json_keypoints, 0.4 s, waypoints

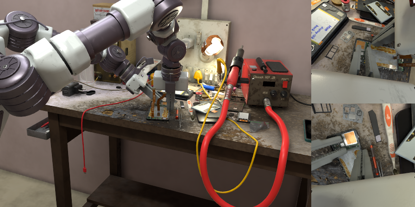R 609 -344 -1, 16 4 -99, 29 -96 1, 1. L 632 -304 14, 22 -73 -65, -95 -30 1, 13. Camera -457 -720 462, 86 35 -36, 38 -92 2
{"right": {"points": [589.2, -349.3, 116.8, 605.6, -333.9, -1.5, 611.8, -354.2, -1.4]}, "left": {"points": [604.8, -216.4, 91.5, 615.9, -309.0, 14.1, 647.4, -299.1, 13.9]}}

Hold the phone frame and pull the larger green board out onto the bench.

{"right": {"points": [589.7, -349.5, 103.9, 605.5, -334.4, -14.5, 611.4, -353.5, -14.5]}, "left": {"points": [605.8, -216.7, 84.2, 616.9, -309.3, 6.9, 648.4, -299.4, 6.6]}}
